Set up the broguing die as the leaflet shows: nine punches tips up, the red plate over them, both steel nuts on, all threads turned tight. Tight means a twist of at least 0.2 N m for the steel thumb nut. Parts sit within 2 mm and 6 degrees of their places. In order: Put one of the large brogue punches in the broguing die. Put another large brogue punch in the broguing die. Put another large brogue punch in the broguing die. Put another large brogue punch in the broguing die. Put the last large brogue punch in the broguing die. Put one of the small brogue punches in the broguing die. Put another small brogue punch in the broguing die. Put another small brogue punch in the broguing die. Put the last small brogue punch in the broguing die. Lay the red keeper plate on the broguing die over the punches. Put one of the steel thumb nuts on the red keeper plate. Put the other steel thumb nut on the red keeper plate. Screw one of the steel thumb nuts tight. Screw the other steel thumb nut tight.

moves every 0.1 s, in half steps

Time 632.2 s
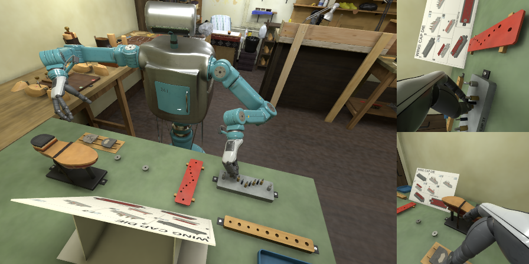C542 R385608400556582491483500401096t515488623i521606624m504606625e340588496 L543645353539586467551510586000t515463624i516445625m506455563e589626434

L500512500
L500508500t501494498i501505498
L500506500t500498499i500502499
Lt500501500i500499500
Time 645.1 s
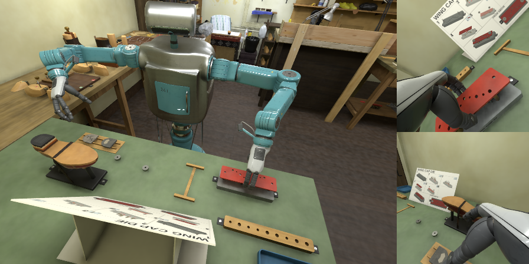C542 R385608400556582491483500401096t515488623i521606624m504606625e340588496 L554640346500600500526500597054t515488624i524419626m506419625e600583430

L500510502
L500510502
hold
hold
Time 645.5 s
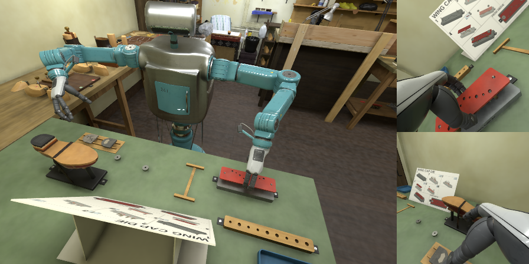C542 R385608400556582491483500401096t515488623i521606624m504606625e340588496 L554642347500600500526500597054t515488624i524419626m506419625e600583430

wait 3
L500504500
L500510500
L500512500
L500512500t501493500i500504500m500504499
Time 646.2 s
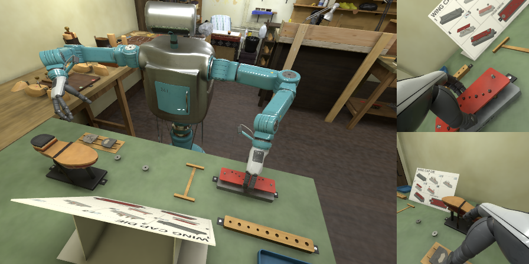C542 R385608400556582491483500401096t515488623i521606624m504606625e340588496 L554643346500600500526500597054t515488624i524419626m506419625e599584430

L500508500t500498500i500501500m500501500
L500504500t500501500i500499500m500499500
Lt500501500i500498500m500498500
L500496500t500501500i500498500m500498500
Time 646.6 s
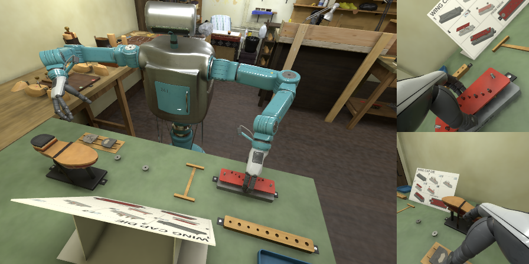C542 R385608400556582490483500401096t515488623i521606624m504606625e340588496 L554644346500600500526500597057t515490625i524418626m506418625e599584430

L500476500t500502500i500497500m500497500
L498458502t500505500i500495500m500495500
L488450503m500495500
L469454505t500496500i500503500m500504500
